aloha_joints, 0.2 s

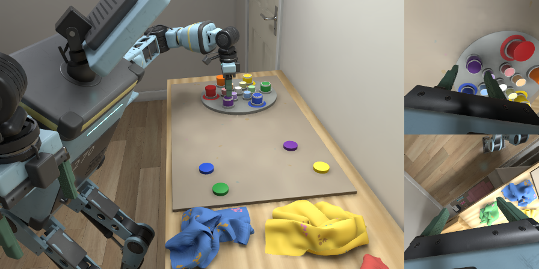R joints 40 119 23 112 130 -104 31, 342 -403 1125, 0 0 -100, 0 100 0, 110. L joints 109 99 -70 111 94 -96 33, 361 547 903, -1 0 -100, -35 94 0, 60. Torso joints 332. Base. Camera 700 -668 1484, -30 79 -53, 95 32 -6
[1.900, 1.720, -1.227, 1.932, 1.646, -1.673, 0.579, 0.54, 0.699, 2.081, 0.399, 1.961, 2.269, -1.818, 0.550, 1.00, 0.332, 0.000, 0.000, 0.000]

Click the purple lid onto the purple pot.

[1.882, 1.574, -1.202, 1.900, 1.614, -1.686, 0.686, 0.54, 0.700, 2.081, 0.398, 1.961, 2.269, -1.818, 0.550, 1.00, 0.332, 0.000, 0.000, 0.000]
